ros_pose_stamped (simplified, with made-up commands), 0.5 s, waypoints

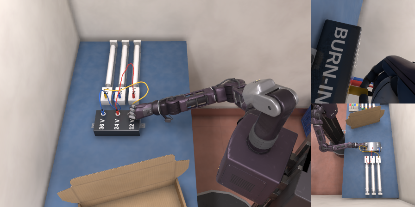R 581 -121 68, 88 -12 -47, 24 94 23, 0, tips 10 30 90, 16 46 92, 5 38 53, -9 36 47, -19 36 43. Base. Camera 74 487 1211, 31 -50 -81, -86 -51 -1
pose: {position: {x: 0.5809, y: -0.1205, z: 0.0684}, orientation: {x: 0.166, y: 0.840, z: 0.033, w: 0.516}}
gripper: {position: 0.0000}
thumb: {thumb_x: 0.0096, thumb_y: 0.0297, thumb_z: 0.0900}
index: {index_x: 0.0156, index_y: 0.0465, index_z: 0.0924}
middle: {middle_x: 0.0053, middle_y: 0.0377, middle_z: 0.0529}
ring: {ring_x: -0.0090, ring_y: 0.0363, ring_z: 0.0470}
little: {little_x: -0.0186, little_y: 0.0356, little_z: 0.0427}
base: {forward: 0.0000, left: 0.0000, turn_left: 0.000}

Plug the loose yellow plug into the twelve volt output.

pose: {position: {x: 0.5691, y: -0.1163, z: 0.0776}, orientation: {x: 0.166, y: 0.838, z: 0.035, w: 0.518}}
gripper: {position: 0.0172}
thumb: {thumb_x: 0.0147, thumb_y: 0.0190, thumb_z: 0.0909}
index: {index_x: 0.0133, index_y: 0.0600, index_z: 0.0913}
middle: {middle_x: 0.0054, middle_y: 0.0361, middle_z: 0.0623}
ring: {ring_x: -0.0086, ring_y: 0.0334, ring_z: 0.0548}
little: {little_x: -0.0174, little_y: 0.0329, little_z: 0.0492}
